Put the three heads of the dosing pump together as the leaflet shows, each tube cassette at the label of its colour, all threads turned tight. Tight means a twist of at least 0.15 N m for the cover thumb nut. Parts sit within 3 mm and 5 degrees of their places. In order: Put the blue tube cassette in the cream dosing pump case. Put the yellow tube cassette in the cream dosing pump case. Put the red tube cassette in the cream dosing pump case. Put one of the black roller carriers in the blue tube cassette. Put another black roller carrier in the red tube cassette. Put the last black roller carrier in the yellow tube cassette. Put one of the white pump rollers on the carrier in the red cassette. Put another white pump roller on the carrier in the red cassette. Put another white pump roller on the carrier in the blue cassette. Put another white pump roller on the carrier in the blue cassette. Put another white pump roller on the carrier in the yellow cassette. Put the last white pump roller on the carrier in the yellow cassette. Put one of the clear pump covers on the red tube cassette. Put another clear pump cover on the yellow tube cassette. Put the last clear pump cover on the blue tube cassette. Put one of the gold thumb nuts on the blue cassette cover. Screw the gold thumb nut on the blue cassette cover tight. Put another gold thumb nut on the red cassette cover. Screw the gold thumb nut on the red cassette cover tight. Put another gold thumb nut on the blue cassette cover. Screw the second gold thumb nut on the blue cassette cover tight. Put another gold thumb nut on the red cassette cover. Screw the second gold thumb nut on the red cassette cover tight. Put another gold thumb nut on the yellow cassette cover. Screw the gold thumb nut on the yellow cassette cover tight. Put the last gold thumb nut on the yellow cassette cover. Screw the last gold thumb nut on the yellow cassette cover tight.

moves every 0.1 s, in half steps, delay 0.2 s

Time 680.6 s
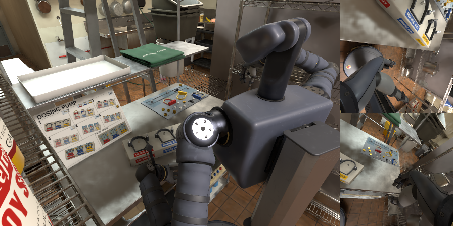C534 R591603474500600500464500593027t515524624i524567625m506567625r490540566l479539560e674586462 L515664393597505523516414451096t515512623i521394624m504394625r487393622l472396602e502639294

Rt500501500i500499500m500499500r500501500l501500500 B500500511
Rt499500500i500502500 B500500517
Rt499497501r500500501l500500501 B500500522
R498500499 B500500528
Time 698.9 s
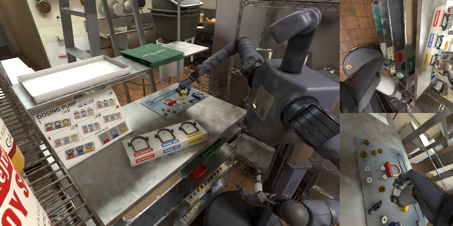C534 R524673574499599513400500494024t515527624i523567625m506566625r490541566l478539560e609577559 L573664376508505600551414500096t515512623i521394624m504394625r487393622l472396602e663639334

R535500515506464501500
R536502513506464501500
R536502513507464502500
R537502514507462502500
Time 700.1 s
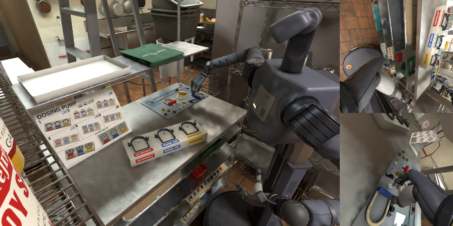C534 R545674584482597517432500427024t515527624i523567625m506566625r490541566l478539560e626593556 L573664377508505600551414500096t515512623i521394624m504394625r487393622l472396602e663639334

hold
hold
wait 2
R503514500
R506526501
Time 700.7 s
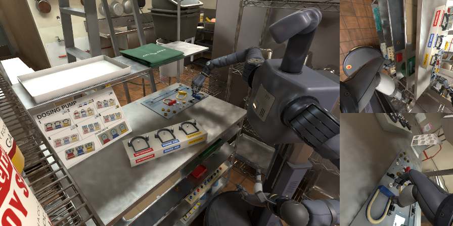C534 R545674584482597517431500427024t515527624i523567625m506566625r490541566l478539560e626593556 L573664376508505600551414500096t515512623i521394624m504394625r487393622l472396602e663639334

R504526502
R501522502
R500518500
R500512500
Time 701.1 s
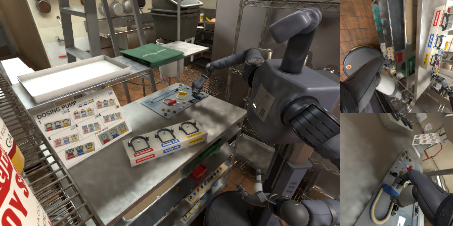C534 R546679584482597517431500427024t515527624i523567625m506566625r490541566l478539560e625595556 L573664376508505600551414500096t515512623i521394624m504394625r487393622l472396602e663639334

R500506500
hold
hold
hold
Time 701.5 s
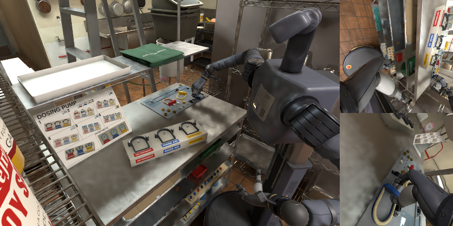C534 R546681584482597517431500427024t515527624i523567625m506566625r490541566l478539560e624595557 L573664376508505600551414500096t515512623i521394624m504394625r487393622l472396602e663639334

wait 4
Rt500504500i500496500m500496500
Rt500505500i500495500m500495500
Rt500505500i500495500m500495500
Rt500505500i500495500m500495500
Rt500504500i500495500m500495500
Rt500502500i500495500m500497500
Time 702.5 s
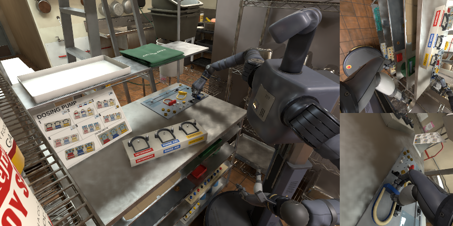C534 R546681584482597517431500427013t515533624i523561625m506560626r490541566l478539560e624595557 L573664376508505600551414500096t515512623i521394624m504394625r487393622l472396602e663639334

Rt500505498i500498499m500497498
Rt501516494i499494497m500493496r500500498l501500498
Rt503526489i498489495m499489494r500500497l501500497
Rt503528488i498487495m499487494
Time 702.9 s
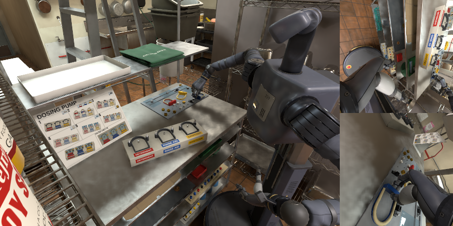C534 R546681584482597517431500427009t515534624i524559625m506559625r490541565l479539559e624595557 L573664376508505600551414500096t515512623i521394624m504394625r487393622l472396602e663639334

R500496500r500500497l501500497
R500486500t503526489i497487495r500500497
R502474499l500500498
R500464497r500500497l500500498
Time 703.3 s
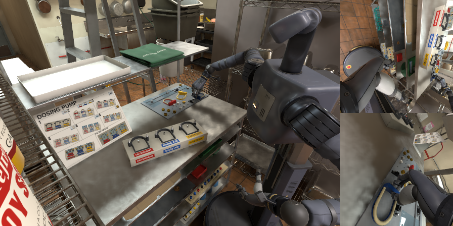C534 R546679584482597517431500427008t515535624i523559625m506558625r490540561l479539556e625595556 L573664376508505600551414500096t515512623i521394624m504394625r487393622l472396602e663639334

R498460494
R490470475499494498500r500501497l500501498
R481486451499486498500
R468494428500480500500
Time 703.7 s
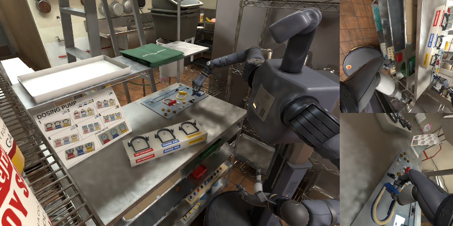C534 R545672580482597516434500425008t515535624i523559625m505558625r490541558l479540553e627592556 L573664376508505600551414500096t515512623i521394624m504394625r487393622l472396602e663639334

R462494413500478500500t502526489r499501498l500501498
R461492406497476500500
R464492406496476498500
R464492406496476498500r500502499l500501499
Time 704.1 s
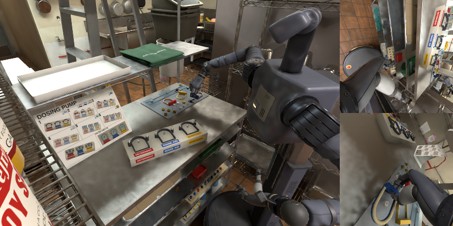C534 R538671564480597512446500416008t515535624i523559625m505558625r490542557l478541551e624590557 L573664376508505600551414500096t515512623i521394624m504394625r487393622l472396602e663639334

R462492405496476498500
R461492406497476500500
R461492406497476500500
R462492407496476498500
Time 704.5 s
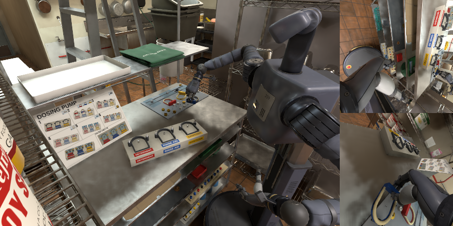C534 R529669543480598507462498408008t515535624i523559625m505558625r490543556l478542550e616590559 L573664376508505600551414500096t515512623i521394624m504394625r487393622l472396602e663639334

R462490407496476498500
R462492407496474498500
R461492406497474500500
R461490406497476500500
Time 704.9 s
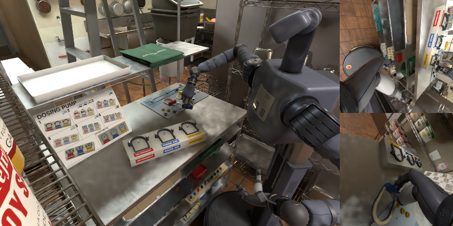C534 R521668522481598500480496402008t515535624i523559625m505558625r490543556l478542550e603590561 L573664376508505600551414500096t515512623i521394624m504394625r487393622l472396602e663639334

R461490406496476498500
R462482407498476497500
R463474409499478498500
R463468412497478500500
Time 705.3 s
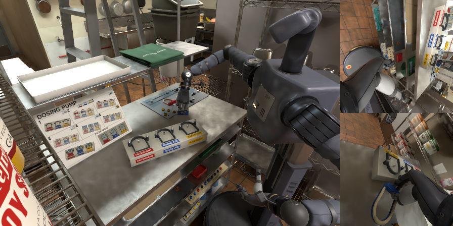C534 R512665499483598495500495400008t515535624i523559625m505558625r490543556l478542550e585592559 L573664376508505600551414500096t515512623i521394624m504394625r487393622l472396602e663639334

R463466412496476498500e410494474
R463466412498478497500
R462468410499478498500
R462478407499476498500
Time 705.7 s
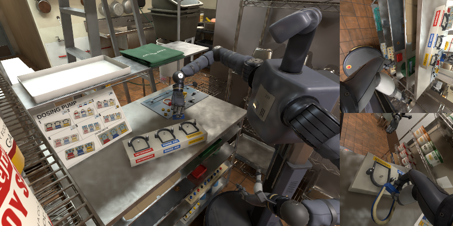C534 R505658482485598491516493401008t515535624i523559625m505558625r490543556l478542550e566591554 L573664376508505600551414500096t515512623i521394624m504394625r487393622l472396602e663639334

R462486407499476498500
R462494407499476498500e408498433
R463498409499478498500
R469498425499482498500
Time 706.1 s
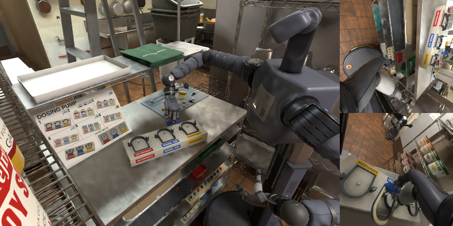C534 R496655461489599488533492406008t515535624i523559625m505558625r490543556l478542550e546592541 L573664376508505600551414500096t515512623i521394624m504394625r487393622l472396602e663639334

R478502446498486501500t501526489
R490520472498492501500
R499538493
R500528503
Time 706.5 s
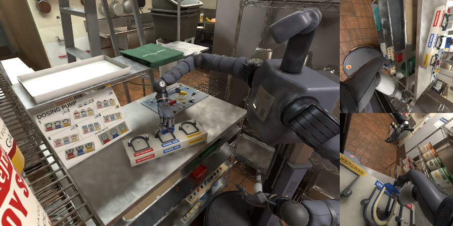C534 R491658448491599486543491410008t515535624i523559625m505558625r490543556l478542550e535594531 L573664376508505600551414500096t515512623i521394624m504394625r487393622l472396602e663639334

R500510503
hold
hold
hold
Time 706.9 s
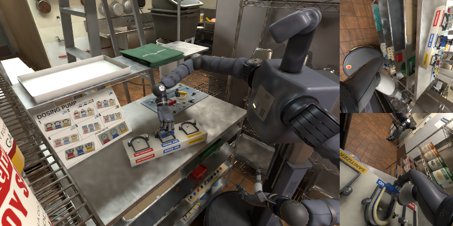C534 R491660449491599486543491410008t515535624i523559625m505558625r490543556l478542550e535596530 L573664376508505600551414500096t515512623i521394624m504394625r487393622l472396602e663639334

hold
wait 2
R502508503499498498500
R504518505499494498500
R502522503
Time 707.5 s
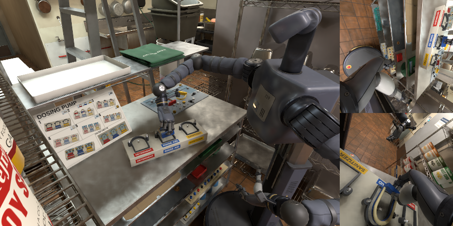C534 R491661449491599485544490411008t515535624i523559625m505558625r490543556l478542550e535596530 L573664376508505600551414500096t515512623i521394624m504394625r487393622l472396602e663639334

R498520501e496504495
R496514501e496500495
R493506501
R497508500505500506500
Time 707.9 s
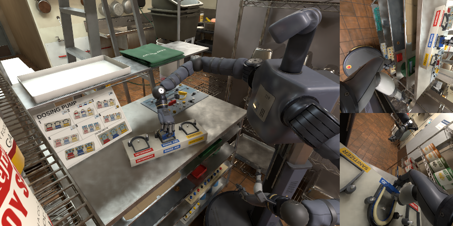C534 R491665449492599485545490411008t514536624i523559625m505559625r490543556l478542550e534598529 L573664376508505600551414500096t515512623i521394624m504394625r487393622l472396602e663639334

R503512498509500511500
R504512499504500512500
R503508500502500512500
R506508501499500511500
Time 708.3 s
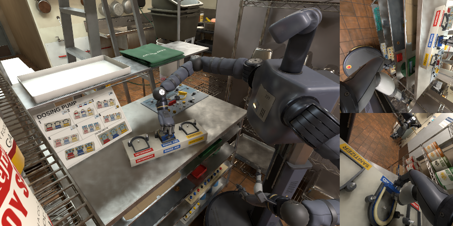C534 R491667449486598488546496411008t514536624i523559625m505559625r490543556l478542550e535597530 L573664376508505600551414500096t515512623i521394624m504394625r487393622l472396602e663639334

R506508501497500510500
hold
hold
hold
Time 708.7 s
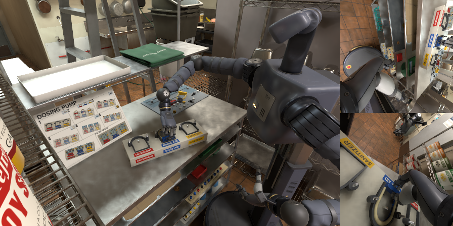C534 R492669449480597488546498411008t514536624i523559625m505559625r490543556l478542550e536598532 L573664376508505600551414500096t515512623i521394624m504394625r487393622l472396602e663639334

hold
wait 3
Rt501513496i499493498m500493497
Rt501500500i500499500m500499500
Rt500499500i500502500m500501500
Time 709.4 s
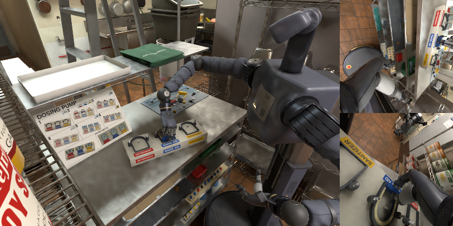C534 R492669449480597488546498411009t514535624i523559625m506559625r490543556l478542550e536598532 L573664376508505600551414500096t515512623i521394624m504394625r487393622l472396602e663639334

Rt500498500i500503500m500503500
Rt500497500i500504500m500504500
Rt500495500i500506500m500507500r500499502l500499501
Rt500495500i500504500m500505500r500496504l501498505
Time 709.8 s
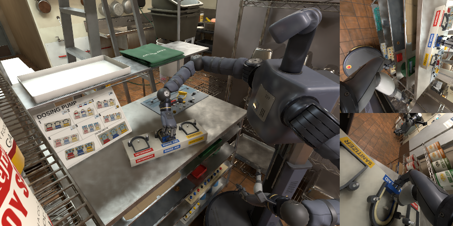C534 R492669449480597488546498411014t515532624i523562625m506561626r490543556l478542550e536598532 L573664376508505600551414500096t515512623i521394624m504394625r487393622l472396602e663639334

Ri501502500r500499505l500498504
Rm501501500r500499503l501499506
Rr500501504
Rl501499504
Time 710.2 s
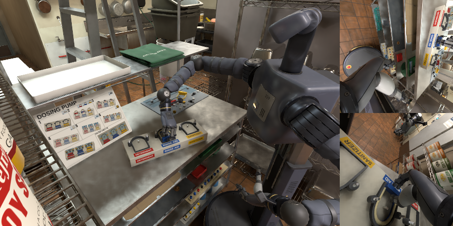C534 R492669449480597488546498411024t514527624i524566625m506567626r490541561l478540556e536598532 L573664376508505600551414500096t515512623i521394624m504394625r487393622l472396602e663639334

Rr500500503l500500502e509528505
Rr500500502l500500501e511546504
Re512548503
Rr500499501e513548500
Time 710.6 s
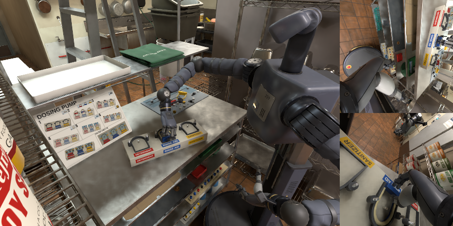C534 R492669449480597488546498411024t514527624i524566625m507567626r490541564l478539559e538603532 L573665376508505600551414500096t515512623i521394624m504394625r487393622l472396602e663639334

Rr500499501e517554499
Re516554495
Rr500500501e514552492
Re514552489
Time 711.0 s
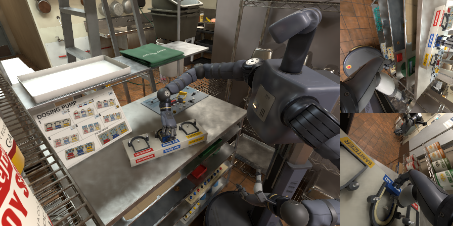C534 R492669449480597488546498411024t514527624i524566625m507567626r490540565l478539559e541614532 L573664376508505600551414500096t515512623i521394624m504394625r487393622l472396602e663639334

Re514552486
Re513552482
Re515554478
Re514554473
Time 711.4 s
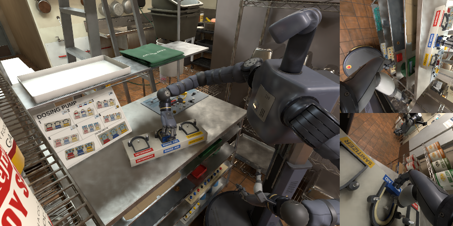C534 R492669449480597487546498411024t514527624i524566625m507567626r490540566l479539559e544626529 L573664376508505600551414500096t515512623i521394624m504394625r487393622l472396602e663639334

Re514552469
Re515552465
Re514552460
R500496500e510542464
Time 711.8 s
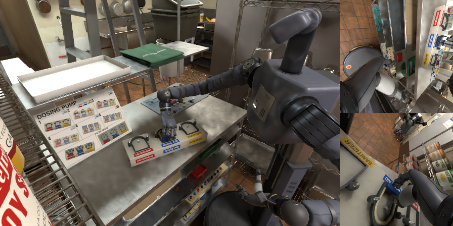C534 R492669449480597487546498411024t514527624i524566625m507567626r490540566l479539559e548637522 L573664376508505600551414500096t515512623i521394624m504394625r487393622l472396602e663639334

R500484500e501518479
R500474500
R500470500
R502472509501502502500
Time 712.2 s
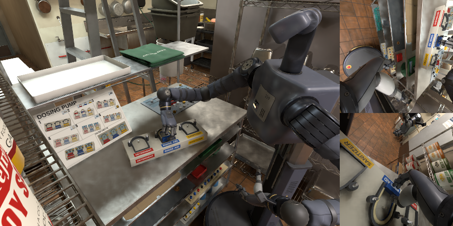C534 R492665449480597488546498411024t514527624i524566625m507567626r490540566l479539559e548642517 L573664376508505600551414500096t515512623i521394624m504394625r487393622l472396602e663639334

R507478535500506500500
R513482564500510500500
R517482586500514500500
R519490598500516503500
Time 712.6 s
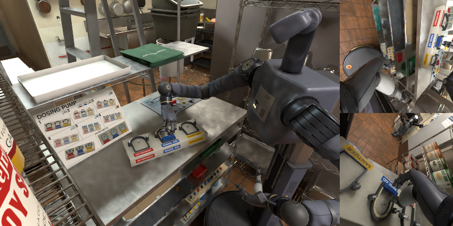C534 R494660459478597489541499409024t514527624i524566625m507567626r490540566l479539559e551640523 L573664376508505600551414500096t515512623i521394624m504394625r487393622l472396602e663639334

R519514598498516504500
R519534595498516504500
R519540595500516503500
R519532598499518506500
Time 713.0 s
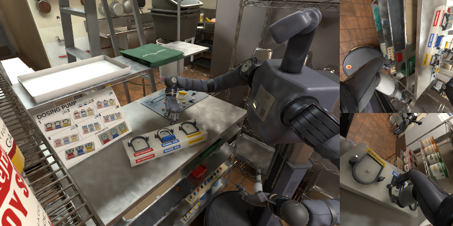C534 R497663478475596491531499405024t514527624i524566625m507567626r490540566l479539559e566637537 L573664376508505600551414500096t515512623i521394624m504394625r487393622l472396602e663639334

R518520600499518506500
R521512603501518504500
R521508603501518504500
R519508605501518504500
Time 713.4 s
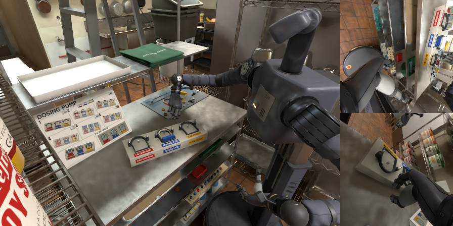C534 R502668503470595494516499401024t514527624i524566625m507567626r490540566l479539559e582631548 L573664376508505600551414500096t515512623i521394624m504394625r487393622l472396602e663639334

R519508605501518504500
R521510603501516504500
R521510603501516504500
R520508602501518504500
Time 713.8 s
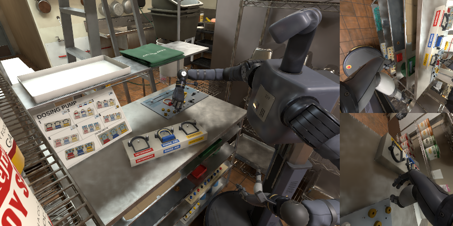C534 R506670526465594498503499400024t514527624i524566625m507567626r490540566l479539559e595625553 L573664376508505600551414500096t515512623i521394624m504394625r487393622l472396602e663639334

R520508602501518504500
R521510603501518504500
R521510603502518503500
R518510603502518503500
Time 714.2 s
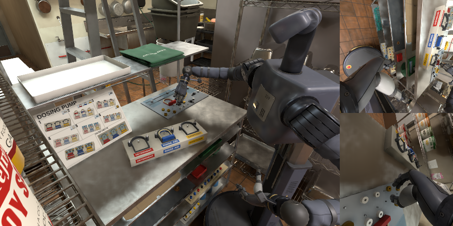C534 R511671549462592503489499401024t514527624i524566625m507567626r490540566l479539559e603625553 L573664376508505600551414500096t515512623i521394624m504394625r487393622l472396602e663639334

R518510603502518503500
R520510602502518503500
R520508602504518505500
R518508603504518505500e483484508
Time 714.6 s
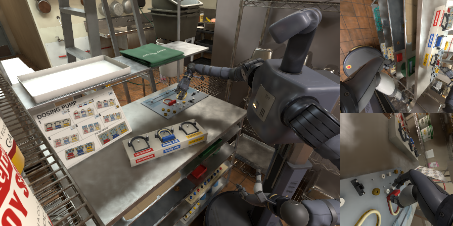C534 R514673570460591509477499403024t514527624i524566625m507567626r490540566l479539559e603626552 L573664376508505600551414500096t515512623i521394624m504394625r487393622l472396602e663639334

R518508603502518503500
R516508594501516502500
R514508576500514500500
R508504552502510499500
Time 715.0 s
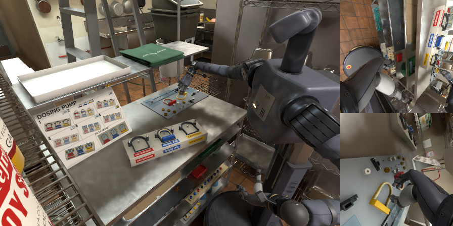C534 R519675592459590515465499406024t514527624i524566625m507567626r490540566l479539559e597622554 L573664376508505600551414500096t515512623i521394624m504394625r487393622l472396602e663639334

R503500523
R501500504
hold
hold
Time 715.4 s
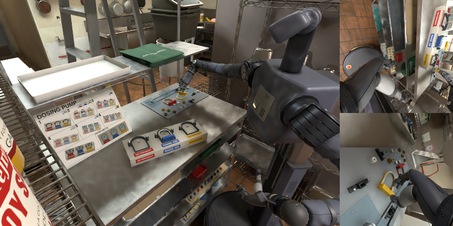C534 R520675599460590517461500408024t514527624i524566625m507567626r490540566l479539559e593620555 L573664376508505600551414500096t515512623i521394624m504394625r487393622l472396602e663639334

hold
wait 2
R500512500500496500500
R500524503500492503500
R498526501500494503500
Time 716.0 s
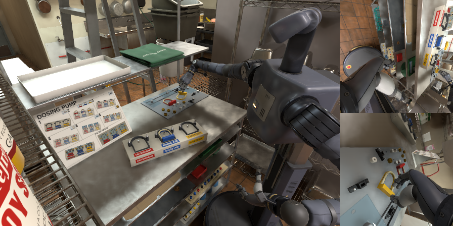C534 R520676599460590517462500407024t514527624i524566625m507567626r490540566l479539559e592620554 L573664376508505600551414500096t515512623i521394624m504394625r487393622l472396602e663639334

R498522501500498500500
R500516500
R500510500
R502506499
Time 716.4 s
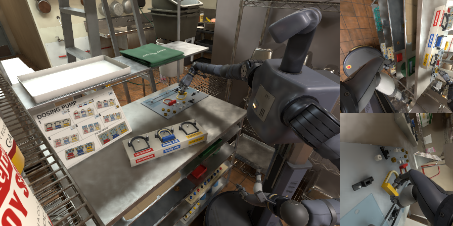C534 R520681599458590515465500406024t514527624i524566625m507567626r490540566l479539559e588622553 L573664377508505600551414500096t515512623i521394624m504394625r487393622l472396602e663639334

R500502500
hold
hold
hold
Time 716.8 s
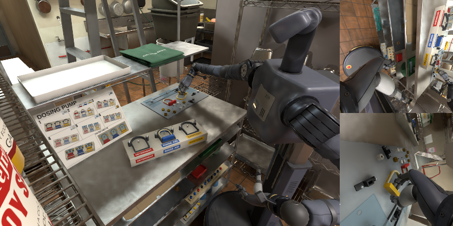C534 R520682599459590515465500406024t514527624i524566625m507567626r490540566l479539559e587622553 L573664376508505600551414500096t515512623i521394624m504394625r487393622l472396602e663639334

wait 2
Rt501505500i500495500m500494500
hold
Ri500495500m500494499
Rt500504500i500495500m500494499
Ri500495500m500494500
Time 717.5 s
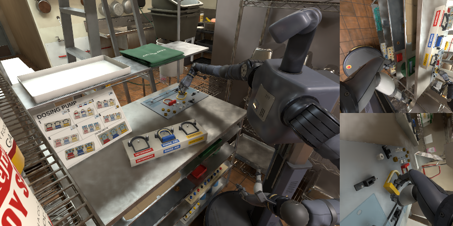C534 R520682599459590515465500406014t515532624i524561625m507561626r490540566l479539559e587622553 L573664376508505600551414500096t515512623i521394624m504394625r487393622l472396602e663639334

Rt500499500i500494500m499500500
Rt500505499i499497499m499498499
Rt502517494i498494497m499494496r500500498l500500498
Rt503528489i497490495m500488494r500500497
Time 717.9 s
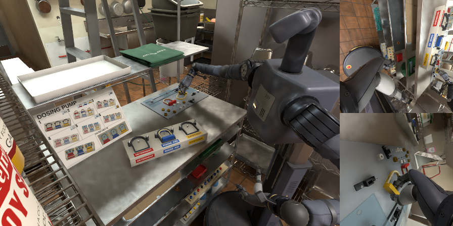C534 R520682599459590515465500406011t515532625i524557626m506558625r490540566l479539559e587622553 L573664376508505600551414500096t515512623i521394624m504394625r487393622l472396602e663639334

Rt503528488i498488495m500488494l501500497
R500492500i498486495m499487494r500500497
R500480500t503526489r500500497l501501498
R500472500l501501498
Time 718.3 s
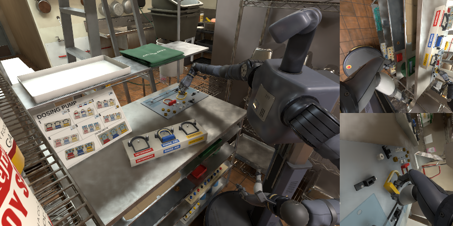C534 R520681599458590515465500406008t515535624i524558625m506558625r490540562l479540556e587622553 L573664376508505600551414500096t515512623i521394624m504394625r487393622l472396602e663639334

R502470499i497486494r500500497l500500498
R501474489500504500500l500500498
R500478472500512500500
R502480460500518500500r500501497l500501498e571526492
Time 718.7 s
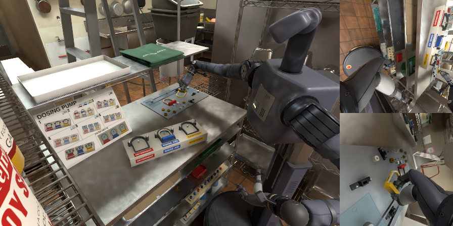C534 R520675599459590516464500407008t515534624i524557625m505558625r490540559l479540554e592620555 L573664376508505600551414500096t515512623i521394624m504394625r487393622l472396602e663639334

R502478448500524500500
R501476433500532500500
R501478425501536502500
R503482423501536502500r499501499l500501499
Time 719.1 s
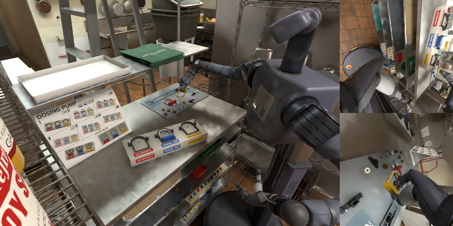C534 R520671588463590524447501415008t515534624i524557625m505557625r490541557l479541552e609627551 L573664377508505600551414500096t515512623i521394624m504394625r487393622l472396602e663639334

R502488422501536502500
R500492423501536502500
R499496444501526502500
R499498476
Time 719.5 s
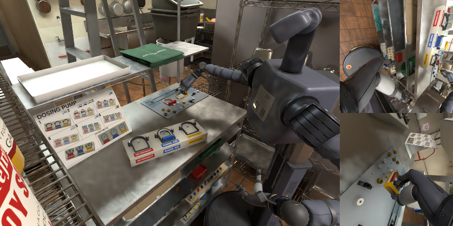C534 R521668572471589535426502433008t515534624i524557625m505557625r490542556l478542551e623632545 L573664376508505600551414500096t515512623i521394624m504394625r487393622l472396602e663639334

hold
hold
R500500500
hold
